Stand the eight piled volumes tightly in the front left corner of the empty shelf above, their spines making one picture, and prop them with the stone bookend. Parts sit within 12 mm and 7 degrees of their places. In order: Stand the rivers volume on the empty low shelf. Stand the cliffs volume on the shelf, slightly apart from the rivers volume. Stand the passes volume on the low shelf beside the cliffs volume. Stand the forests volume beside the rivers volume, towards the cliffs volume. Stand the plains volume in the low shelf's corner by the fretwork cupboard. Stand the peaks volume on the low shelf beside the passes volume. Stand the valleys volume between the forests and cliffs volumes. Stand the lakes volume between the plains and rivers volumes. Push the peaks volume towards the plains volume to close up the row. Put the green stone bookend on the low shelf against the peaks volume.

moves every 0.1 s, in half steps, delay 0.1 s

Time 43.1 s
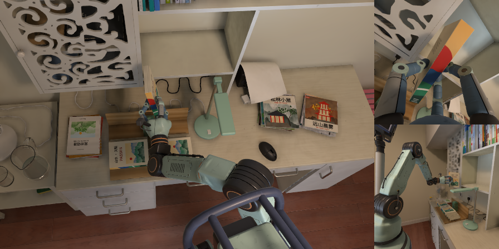C564 R495757402488501599598483512013t500476647i507508643m493507642e556698306

R528468515499500519500
R518482509500500511500
hold
hold
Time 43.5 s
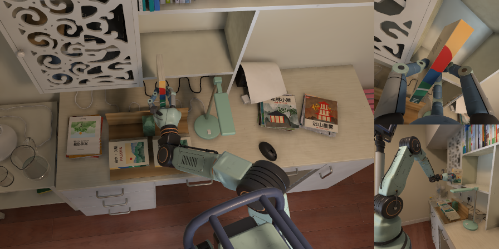C564 R502750407488501599599498512013t500476647i507508643m493508642e562695305

hold
hold
hold
hold
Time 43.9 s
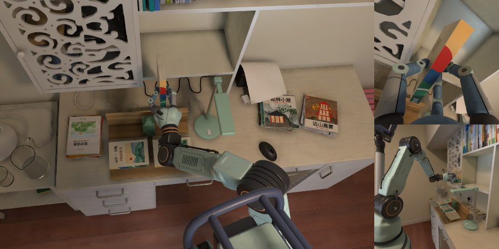C564 R502750407488501599599498512013t500476647i507508643m493508642e562695305

hold
hold
R503504508499500502500
R506508519
